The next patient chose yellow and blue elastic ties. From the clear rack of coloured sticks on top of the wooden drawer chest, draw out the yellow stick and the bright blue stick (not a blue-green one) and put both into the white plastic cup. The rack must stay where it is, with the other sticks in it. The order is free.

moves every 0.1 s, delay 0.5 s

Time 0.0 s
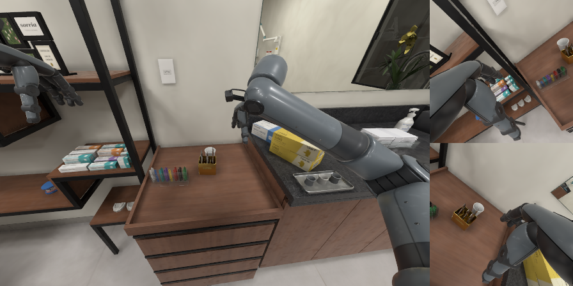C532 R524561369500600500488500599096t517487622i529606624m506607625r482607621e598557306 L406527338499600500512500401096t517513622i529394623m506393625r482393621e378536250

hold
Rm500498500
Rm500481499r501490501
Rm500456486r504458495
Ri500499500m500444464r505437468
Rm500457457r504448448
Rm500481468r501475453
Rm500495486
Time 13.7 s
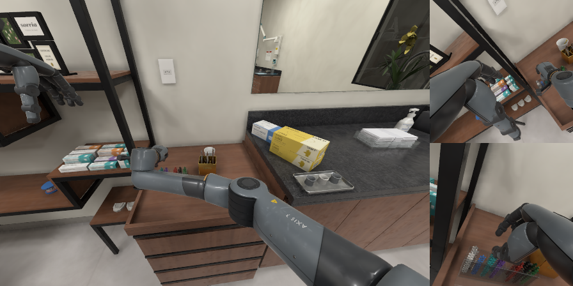C532 R432611387480593532515470594009t517528623i525565625m506544574r487540567e522575309 L406527338499600500512500401096t517513622i529394623m506393625r482393621e378536250

R500501500
R500506500e500499500
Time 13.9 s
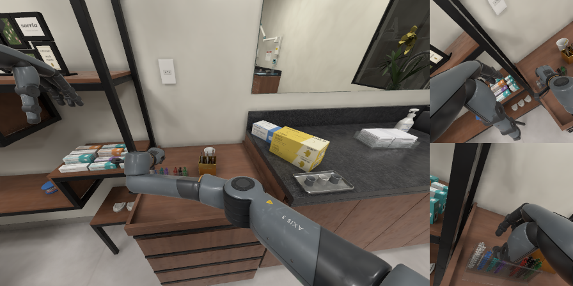C532 R430612385481593532516470594009t517528623i525565625m506544574r487540567e519573308 L406527338499600500512500401096t517513622i529394623m506393625r482393621e378536250

R500513499501500500500e500497501
R500517500e500498500
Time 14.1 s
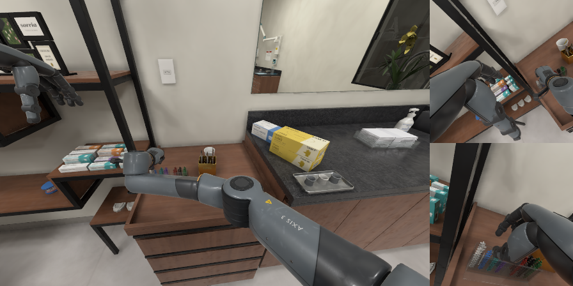C532 R430611385481593532516471594009t517528623i525565625m506544574r487540567e518573308 L406527338499600500512500401096t517513622i529394623m506393625r482393621e378536250

R500518500e499499499
R500514499e499500499
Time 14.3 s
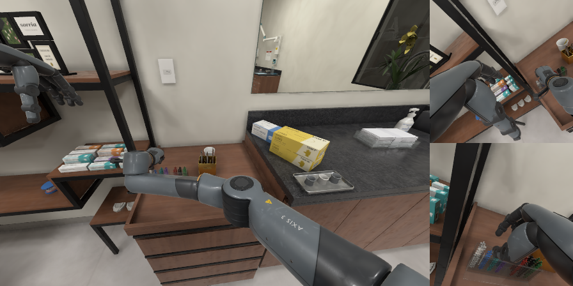C532 R429611385481593532516471594009t517528623i525565625m506544574r487540567e518573308 L406527338499600500512500401096t517513622i529394623m506393625r482393621e378536250

R500509500501500500500e498499499
R500504500
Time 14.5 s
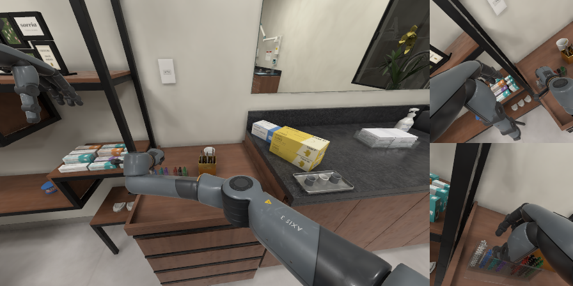C532 R429613385481593532516471594009t517528623i525565625m506544574r487540567e518572308 L406527338499600500512500401096t517513622i529394623m506393625r482393621e378536250

hold
hold
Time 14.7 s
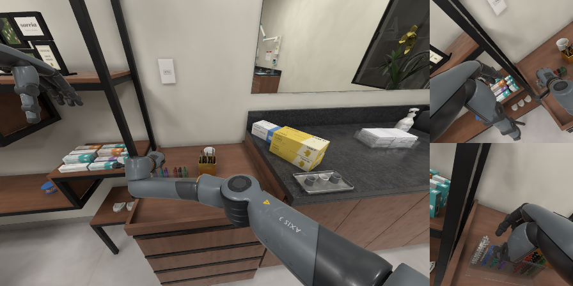C532 R429617385481593533516470594009t517528623i525565625m506544574r487540567e518572308 L406527338499600500512500401096t517513622i529394623m506393625r482393621e378536250

Rt500501500i500498500
Rt500503500i500496500
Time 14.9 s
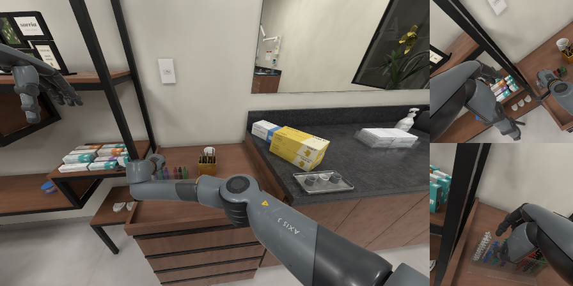C532 R430620385481593533516470594009t517528623i525565625m506544574r487540567e517572308 L406527338499600500512500401096t517513622i529394623m506393625r482393621e378536250

hold
Rt500503500i500496500
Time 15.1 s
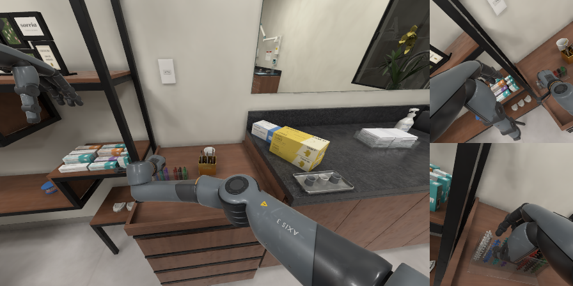C532 R429621385481592533516469594009t517528623i525565625m506544574r487540567e517572307 L406527338499600500512500401096t517513622i529394623m506393625r482393621e378536250

Rt500503500i500496500
Ri500496500
Rt500503500i500496500
Rt500503500i500495500
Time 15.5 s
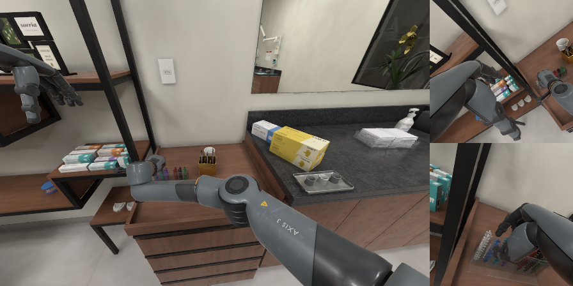C532 R429621385481592533516469594008t517529623i525563625m506544574r487540567e517572307 L406527338499600500512500401096t517513622i529394623m506393625r482393621e378536250

Rt500503500i500495500
Rt500503500i500495500
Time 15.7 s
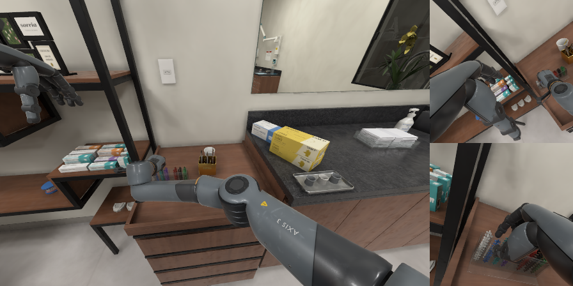C532 R429621385481592533516469594004t517531623i525561625m506544574r487540567e517572308 L406527338499600500512500401096t517513622i529394623m506393625r482393621e378536250

Rt500503501i500496500
Rt500503501
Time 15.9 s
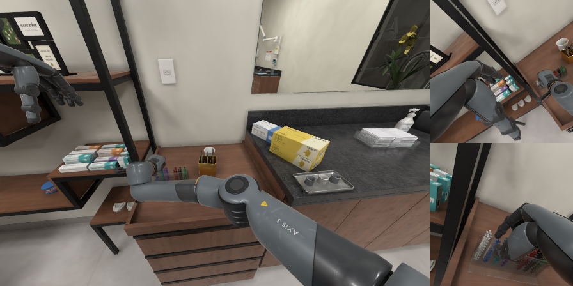C532 R429621385481592533516469594002t517533623i525558625m506544574r487540567e517572308 L406527338499600500512500401096t517513622i529394623m506393625r482393621e378536250

Rt500502499i500496498
Rt501506497i500492496m500500498r500500498
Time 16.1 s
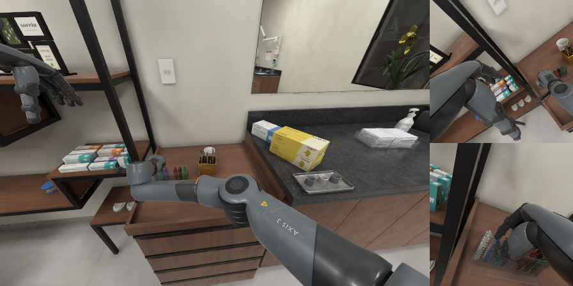C532 R429621385481592533516469594000t517534623i524556625m506544574r487540567e517572308 L406527338499600500512500401096t517513622i529394623m506393625r482393621e378536250

R500500500t501509496i499489495m500500497r500500497
R500495500i499491496
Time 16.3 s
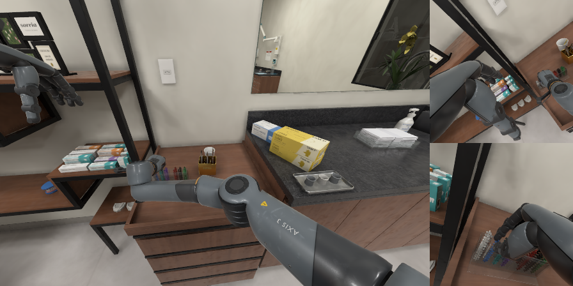C532 R429621385481592533516469594000t517536623i524553625m506544574r487540567e517572308 L406527338499600500512500401096t517513622i529394623m506393625r482393621e378536250

R500488499t502509497m500500497r500500497e503489504
R500478499m500500497r500500497e504478507
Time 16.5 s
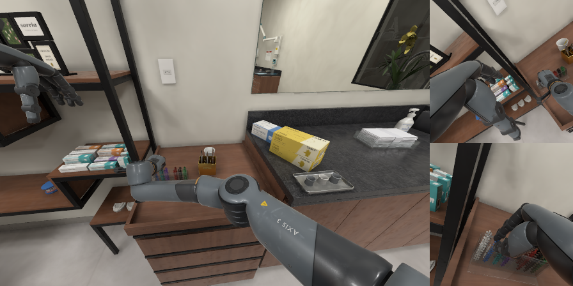C532 R429621385481592533516469594000t517537624i524553626m506544574r487540567e517572308 L406527338499600500512500401096t517513622i529394623m506393625r482393621e378536250

R500468499m500500497r500500497e505471508
R500461499m500500497r500500497e504471507
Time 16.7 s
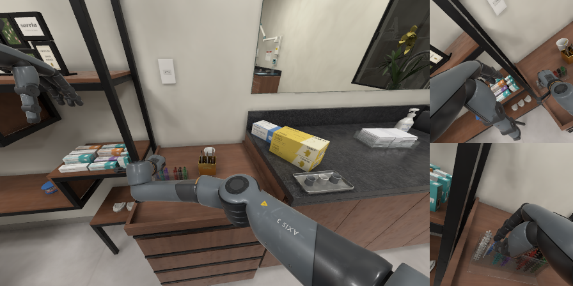C532 R429621385481592533516469594000t517537623i524551624m506544574r487540566e517572308 L406527338499600500512500401096t517513622i529394623m506393625r482393621e378536250

R500459499e505476504
R500467499m500500497r500501497e504482502
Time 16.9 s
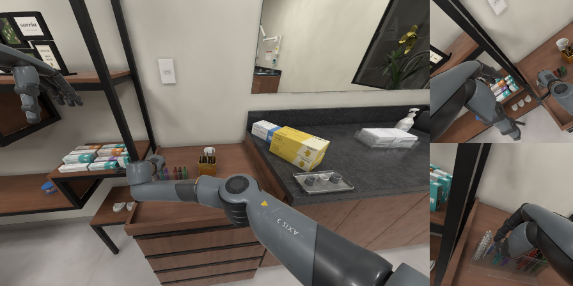C532 R429620385481592533516469594000t516537623i524550624m506544572r487540564e517571308 L406527338499600500512500401096t517513622i529394623m506393625r482393621e378536250

R501478499
R500489500
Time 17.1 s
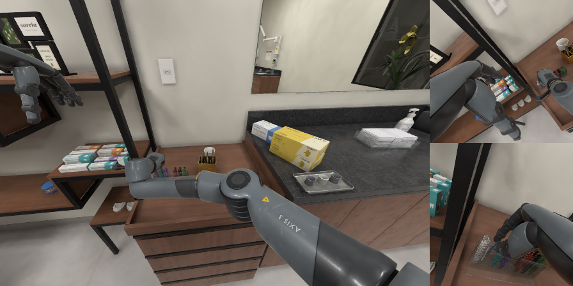C532 R429616385481592534516469594000t516538623i524550624m506544570r487540562e518567309 L406527338499600500512500401096t517513622i529394623m506393625r482393621e378536250

Rm500501498r500501499
R500500500
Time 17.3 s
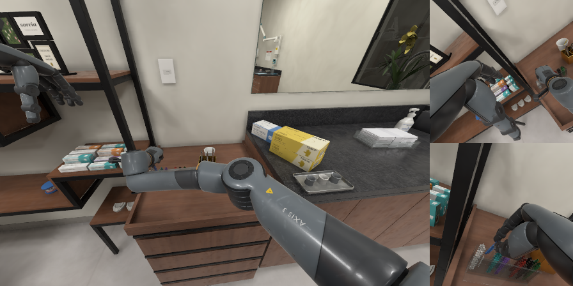C532 R430607384481592534516469594000t516538623i524550624m506544568r487540561e519560311 L406527338499600500512500401096t517513622i529394623m506393625r482393621e378536250

hold
R502500501r500501499
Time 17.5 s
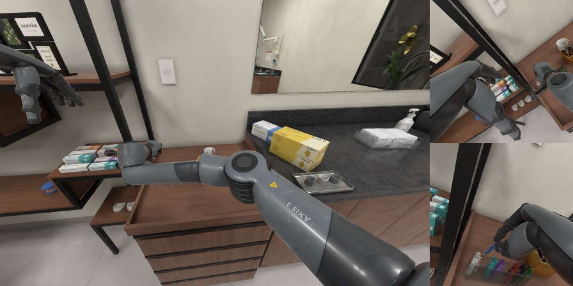C532 R429600384481592534516469594000t516538623i524550624m506544567r487540559e520557312 L406527338499600500512501401096t517513622i529394623m506393625r482393621e378536250

R507499506500498501500
R514498513500496501500
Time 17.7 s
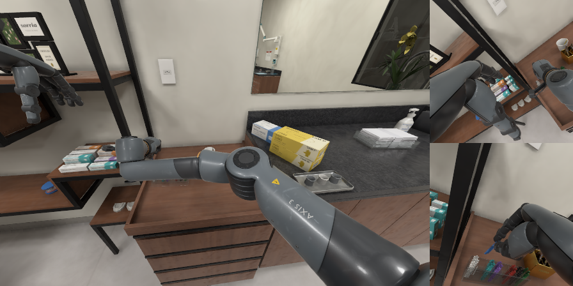C532 R430597384481592533516469594000t516538623i524550624m506544565r487541558e520555312 L406527338499600500512500401096t517513622i529394623m506393625r482393621e378536250

R525496524500495502500
R533495532499493503500
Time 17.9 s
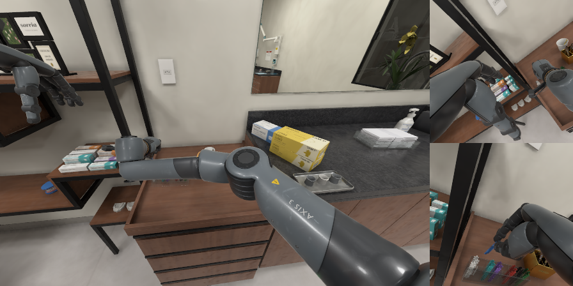C532 R429597384481592533516469594000t516538623i524550624m506545564r487542557e520555312 L406527338499600500512500401096t517513622i529394623m506393625r482393621e378536250

R538495536499492503500
R539495537500491503500e537497511
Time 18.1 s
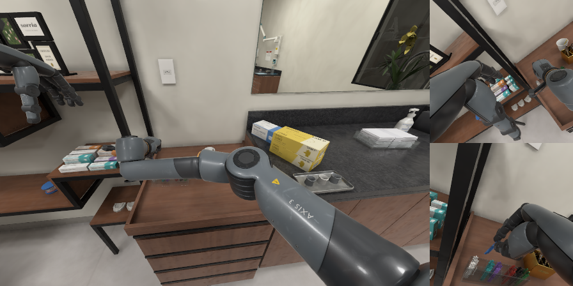C532 R430597385481592533516469594000t516538623i524550624m506545564r487542557e520555312 L406527338499600500512500401096t517513622i529394623m506393625r482393621e378536250

R540496537500491503500e535496508
R540496535500491503500
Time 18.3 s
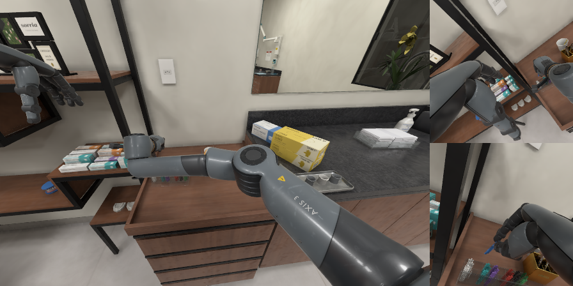C532 R434597388479592533513470594000t516538623i524550624m506545564r486543556e524555314 L406527338499600500512500401096t517513622i529394623m506393625r482393621e378536250

R542498533500491504500
R544499531500492504500
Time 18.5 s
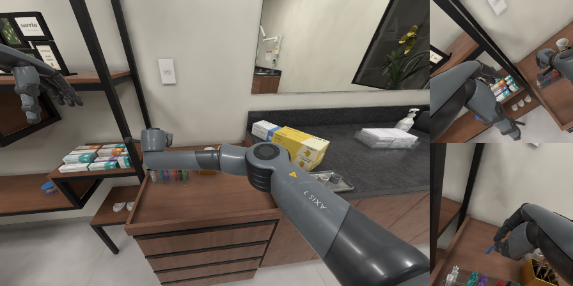C532 R441596396475592531508471595000t516538623i524550624m506545564r486543556e532555317 L406527338499600500512500401096t517513622i529394623m506393625r482393621e378536250

R546500528500492503500t503509497i499492497e527499500 Le500500501
R547502526499491503500e524497500
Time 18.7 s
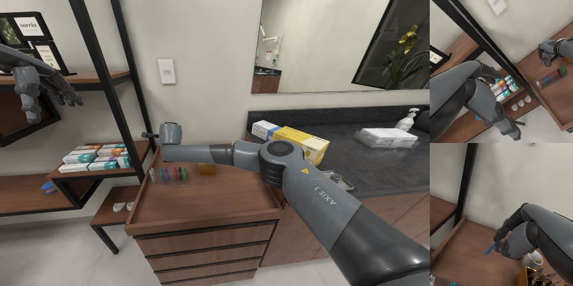C532 R450594404471591529502471596000t516538623i524550624m506545564r486543556e539555319 L406527338499600500512500401096t517513622i529394623m506393625r482393621e378536250

R548504523499491503500e522498499
R547506520500492503500e520498498
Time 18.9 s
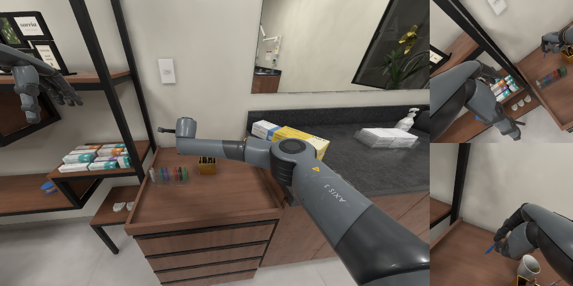C532 R458594411468591527496471596000t516538623i524550624m506545564r486543556e547554320 L406527338499600500512500401096t517513622i529394623m506393625r482393621e378536250

R543506516500492503500
R537505512500493502500
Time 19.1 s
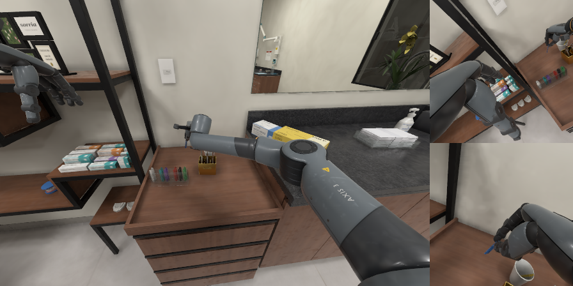C532 R468594418463590524492471595000t516538623i524550624m506545564r486543556e553555320 L406527338499600500512500401096t517513622i529394623m506393625r482393621e378536250

R527504507500495501500
R517503504499497501500
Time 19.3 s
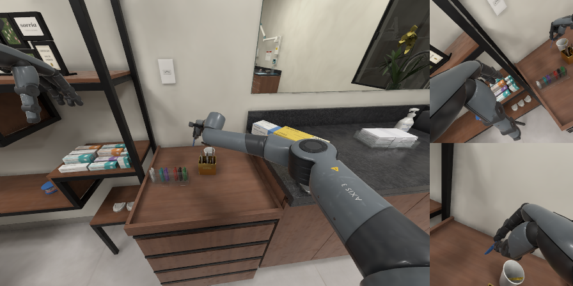C532 R479594423460589521486471595000t516538623i524551624m506545564r486543556e558555320 L406527338499600500512500401096t517513622i529394623m506393625r482393621e378537250

R508501502
hold
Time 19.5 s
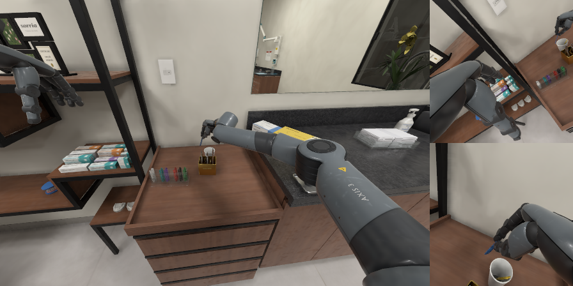C532 R489596427457588519481470594000t516538623i524550624m506545564r486543556e563554320 L406527338499600500512501401096t517513622i529394623m506393625r482393621e378537250

hold
hold
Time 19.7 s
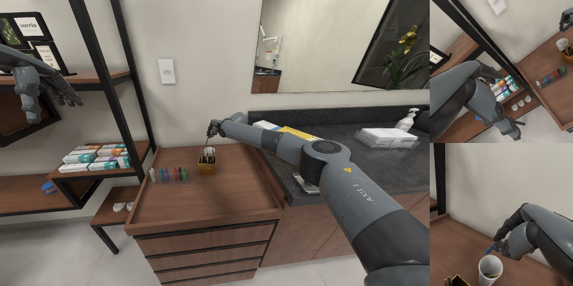C532 R496597430454587517477470593000t516538623i524550624m506545564r486543556e565555320 L406527338499600500512500401096t517513622i529394623m506393625r482393621e378537250

R501505503
R502512506
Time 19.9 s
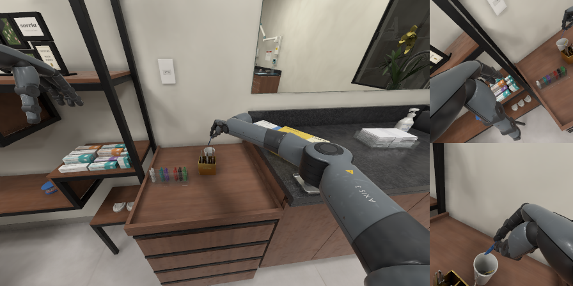C532 R499597431453587516476470592000t516538623i524550624m506545564r486543556e566556319 L406527338499600500512500401096t517513622i529394623m506393625r482393621e378537250

R501523506 L500500500
R500530504
R500533502
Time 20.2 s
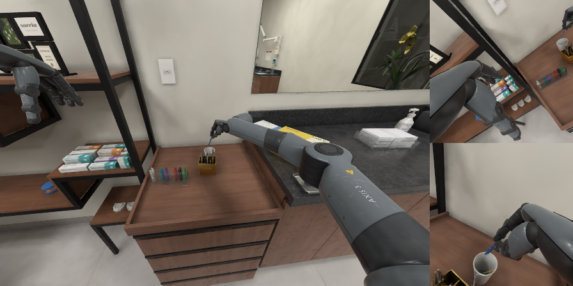C532 R499597431453587516476470592000t516538623i524550624m506545564r486543556e566556320 L406527338499600500512500401096t517513622i529394623m506393625r482393621e378537250

R501530500
R500525499
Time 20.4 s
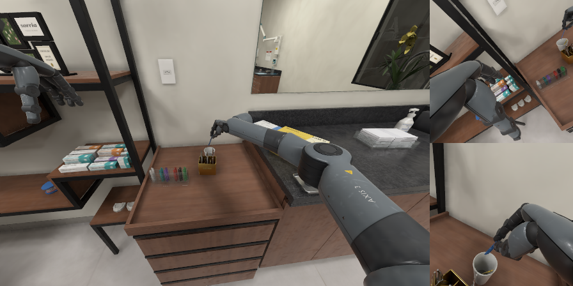C532 R500598431453587516476470592000t516538623i524550624m506545564r486543556e565557320 L406527338499600500512500401096t517513622i529394623m506393625r482393621e378537250

R500519500
R500513500t504509497
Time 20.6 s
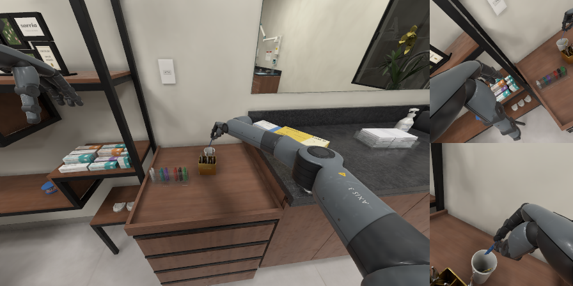C532 R500602433453587516476470592000t516538623i524550624m506545564r486543556e562560320 L406527338499600500512500401096t517513622i529394623m506393625r482393621e378537250

R500509500t503507498i499493497
R500505500t501502499i500498499
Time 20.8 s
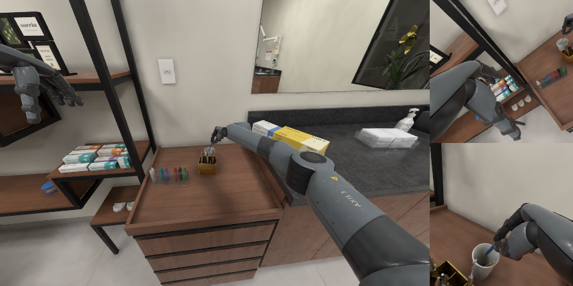C532 R500610433454587516476470592000t516538623i524550624m506545564r486543556e559564320 L406527338499600500512500401096t517513622i529394623m506393625r482393621e378537250

R500502500500499500500t499500500i500501500
Rt499499500
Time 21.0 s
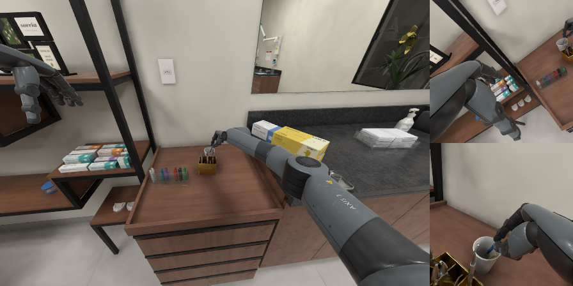C532 R500616433454587516476470592000t516538623i524550624m506545564r486543556e557567319 L406527338499600500512500401096t517513622i529394623m506393625r482393621e378537250

R500500500t500498500i500502500
Rt500498500i500502500
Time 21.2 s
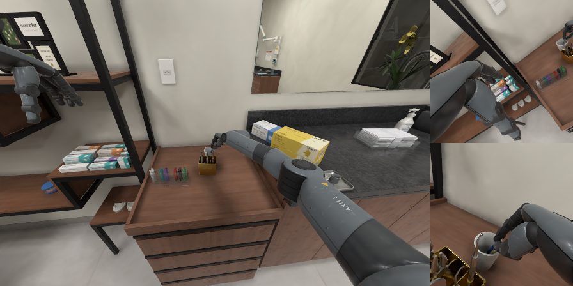C532 R500619433454587516476470592000t516538623i524551624m506545564r486543556e555569319 L406527338499600500512500401096t517513622i529394623m506393625r482393621e378537250

Rt501495500i501507500m500500502r500499502
Rt501494500i501508500m500499505r500499505
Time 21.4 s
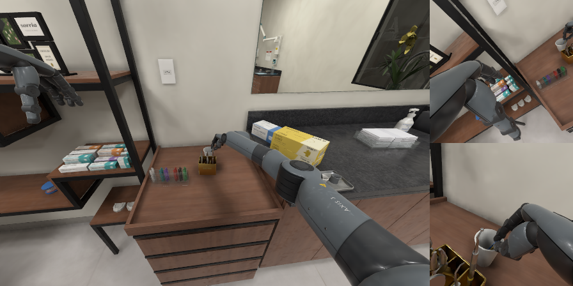C532 R500620433454587516476470592000t517537623i524551624m506545564r486543556e554569319 L406527338499600500512500401096t517513622i529394623m506393625r482393621e378537250

Rt501496500m500499507r500499505
R500495500t500499500m500499507r500499505
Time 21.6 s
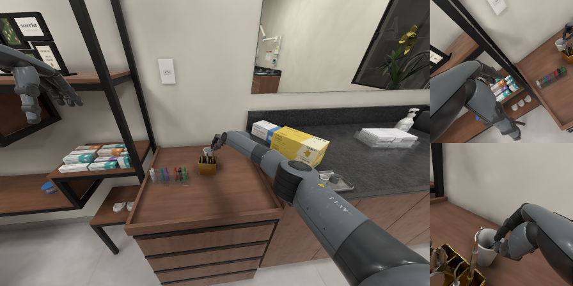C532 R500620433453587516475470592000t516536623i524552625m506545564r486543556e552569319 L406527338499600500512500401096t517513622i529394623m506393625r482393621e378537250

R500486500t500501501m500500506r500499505
R501472500t500495501i501507501r500499505e518483502
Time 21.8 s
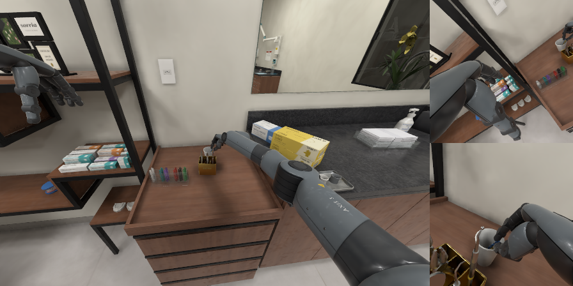C532 R500620433453587516475470592000t516535623i524553624m506545564r486543556e553569319 L406527338499600500512500401096t517513622i529394623m506393625r482393621e378537250

R503459498t500489500i501513500
R508452493t500484500i501517500
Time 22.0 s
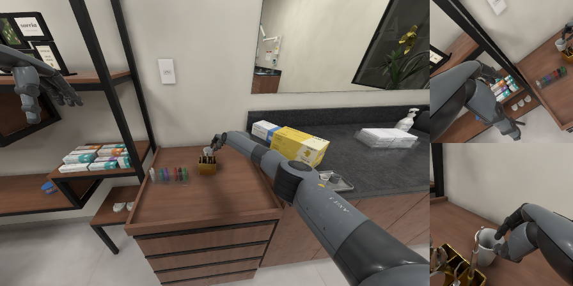C532 R500620433453587516475470592002t516532623i524557624m506544566r487542558e552569319 L406527338499600500512500401096t517513622i529394623m506393625r482393621e378537250

R514452487500500500500t500482500i502518500
R519457483t500481500i502518500
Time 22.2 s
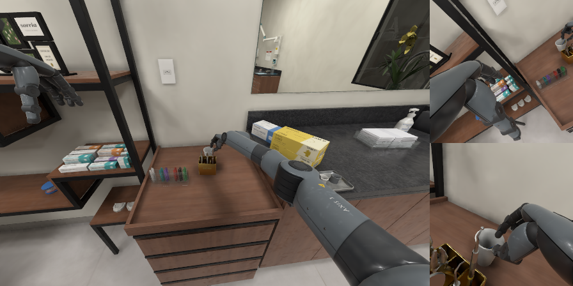C532 R500619433453587516475470592005t517530623i525560624m506543571r487541562e553569319 L406527338499600500512500401096t517513622i529394623m506393625r482393621e378537250

R521465481500500500500t500481500i501518500e538474490
R517475484t501484500i502517500
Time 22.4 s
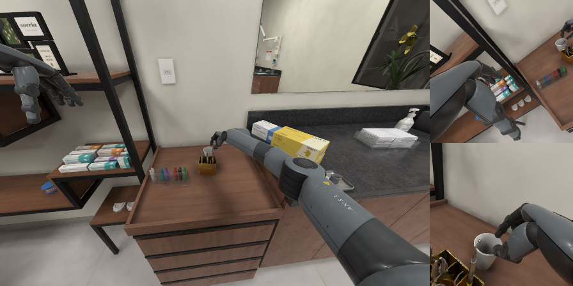C532 R500614433453587516475470592006t517530624i525562625m506543574r487540565e557566319 L406527338499600500512500401096t517513622i529394623m506393625r482393621e378537250

R511483489t500483498i501515499
R506492494i501510499
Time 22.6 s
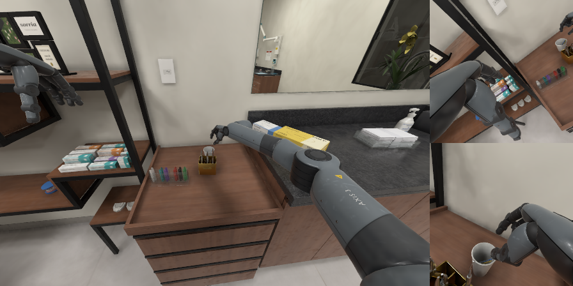C532 R502603432453587516475470592020t517521624i526572625m506544574r487540567e564560320 L406527338499600500512500401096t517513622i529394623m506393625r482393621e378537250

hold
R500500499
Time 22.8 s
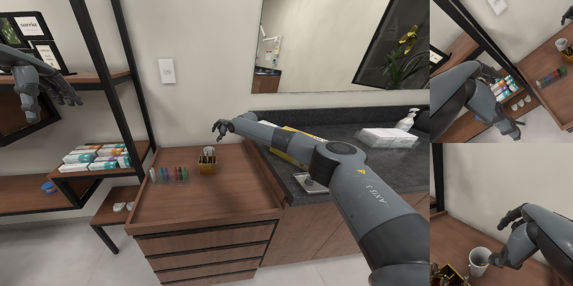C532 R506594428454587516475470592037t517510624i527584625m506544574r487540567e574554318 L406527338499600500512500401096t517513622i529394623m506393625r482393621e378537251

hold
hold
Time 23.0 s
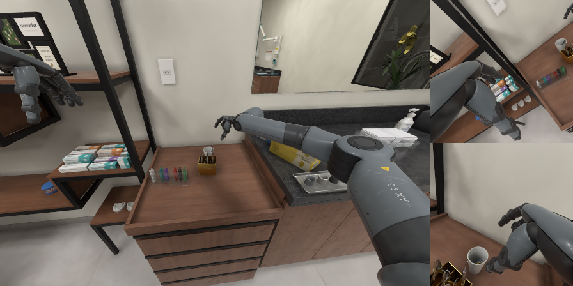C532 R509588425454587516476470592055t517498624i528596625m506544574r487540567e580549316 L406527338499600500512500401096t517513622i529394623m506393625r482393621e378537250

hold
hold
